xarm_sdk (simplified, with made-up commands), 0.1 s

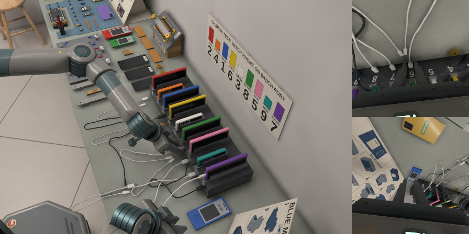R 593 -452 210, 51 14 -85, -26 96 0, 25. L 746 -89 38, 54 0 -84, -1 100 0, 26. Base. Camera 435 -800 1122, 26 60 -75, 92 -40 0
right.set_servo_cartesian([592.7, -451.7, 210.2, 179.8, 31.9, -164.8])
right.set_gripper_position(164)
left.set_servo_cartesian([746.0, -88.8, 37.7, -179.9, 32.7, -179.6])
left.set_gripper_position(171)
base.move(0.0, 0.0, 0.0)

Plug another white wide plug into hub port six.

right.set_servo_cartesian([593.0, -451.9, 209.9, 179.7, 31.9, -164.9])
left.set_servo_cartesian([746.1, -88.5, 38.6, -179.9, 32.6, -179.6])
base.move(0.2, 0.1, 0.0)
